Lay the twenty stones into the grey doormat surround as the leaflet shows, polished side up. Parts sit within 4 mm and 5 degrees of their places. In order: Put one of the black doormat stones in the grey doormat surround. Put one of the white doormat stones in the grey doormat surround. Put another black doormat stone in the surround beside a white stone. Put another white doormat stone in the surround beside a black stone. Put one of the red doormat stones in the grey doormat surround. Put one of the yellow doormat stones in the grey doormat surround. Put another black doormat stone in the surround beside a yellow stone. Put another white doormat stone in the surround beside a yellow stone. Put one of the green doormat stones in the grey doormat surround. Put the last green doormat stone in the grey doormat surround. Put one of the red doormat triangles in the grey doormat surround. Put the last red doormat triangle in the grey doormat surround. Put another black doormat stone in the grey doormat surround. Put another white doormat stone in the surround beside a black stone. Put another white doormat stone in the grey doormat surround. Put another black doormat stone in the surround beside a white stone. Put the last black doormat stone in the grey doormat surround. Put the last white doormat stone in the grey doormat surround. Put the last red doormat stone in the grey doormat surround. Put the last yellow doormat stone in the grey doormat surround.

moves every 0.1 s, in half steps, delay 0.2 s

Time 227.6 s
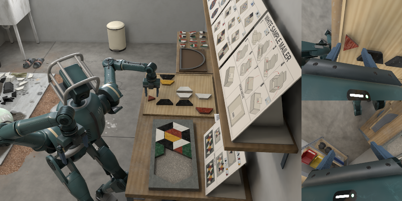C537 R413743472500600501560500580110e343714475 L492809663500600500600500490064e422763689

L500500500
hold
L500508500
L502524498
L502530498
L500520500498500502500
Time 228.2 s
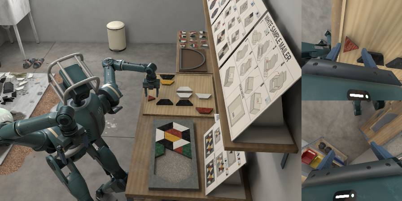C537 R413743472500600501560500580110e343714475 L492812664500600500600500490064e422763689

L500508500
L500502500500500500500
hold
hold
L500500500500500500460
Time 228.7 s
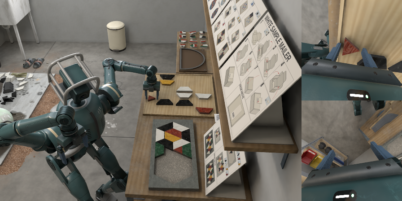C537 R413743472500600501560500580110e343714475 L492815664499600500600501490064e422764689

L500500500500500500460
L500500500500500500460
L500500500500500500460
L500500500500500500490
L500500500500500500490
